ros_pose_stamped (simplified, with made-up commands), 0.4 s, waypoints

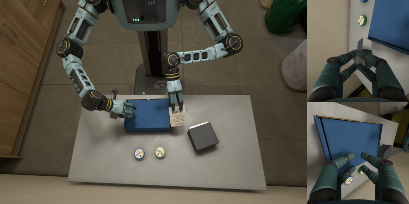R 557 -64 141, -3 61 -79, -2 79 61, 12, tips 19 -14 131, 19 14 131, -19 15 131, -19 -14 131. L 540 156 187, 76 15 -63, -62 -12 -77, 0, tips 19 5 130, 19 -7 130, -19 -7 131, -19 5 130. Base. Camera 823 116 966, -36 -8 -93, -4 100 -7
right_pose: {position: {x: 0.5573, y: -0.0639, z: 0.1413}, orientation: {x: 0.014, y: -0.946, z: -0.325, w: 0.009}}
right_gripper: {position: 0.0122}
right_thumb: {thumb_x: 0.0188, thumb_y: -0.0142, thumb_z: 0.1312}
right_index: {index_x: 0.0186, index_y: 0.0142, index_z: 0.1309}
right_middle: {middle_x: -0.0186, middle_y: 0.0145, middle_z: 0.1310}
right_ring: {ring_x: -0.0186, ring_y: -0.0140, ring_z: 0.1310}
left_pose: {position: {x: 0.5401, y: 0.1563, z: 0.1865}, orientation: {x: -0.698, y: 0.573, z: -0.271, w: 0.333}}
left_gripper: {position: 0.0000}
left_thumb: {thumb_x: 0.0185, thumb_y: 0.0048, thumb_z: 0.1299}
left_index: {index_x: 0.0186, index_y: -0.0071, index_z: 0.1305}
left_middle: {middle_x: -0.0186, middle_y: -0.0068, middle_z: 0.1308}
left_ring: {ring_x: -0.0186, ring_y: 0.0051, ring_z: 0.1301}
base: {forward: 0.0000, left: 0.0000, turn_left: 0.000}

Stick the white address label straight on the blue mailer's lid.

right_pose: {position: {x: 0.5574, y: -0.0646, z: 0.1414}, orientation: {x: 0.014, y: -0.946, z: -0.325, w: 0.009}}
right_thumb: {thumb_x: 0.0188, thumb_y: -0.0144, thumb_z: 0.1312}
right_index: {index_x: 0.0186, index_y: 0.0142, index_z: 0.1312}
right_middle: {middle_x: -0.0186, middle_y: 0.0150, middle_z: 0.1313}
right_ring: {ring_x: -0.0186, ring_y: -0.0144, ring_z: 0.1311}
left_pose: {position: {x: 0.5117, y: 0.0069, z: 0.1762}, orientation: {x: -0.656, y: 0.625, z: -0.293, w: 0.305}}
left_thumb: {thumb_x: 0.0186, thumb_y: -0.0019, thumb_z: 0.1267}
left_index: {index_x: 0.0186, index_y: 0.0044, index_z: 0.1246}
left_middle: {middle_x: -0.0186, middle_y: 0.0057, middle_z: 0.1248}
left_ring: {ring_x: -0.0186, ring_y: -0.0055, ring_z: 0.1246}
base: {forward: 0.0001, left: 0.0000, turn_left: 0.000}
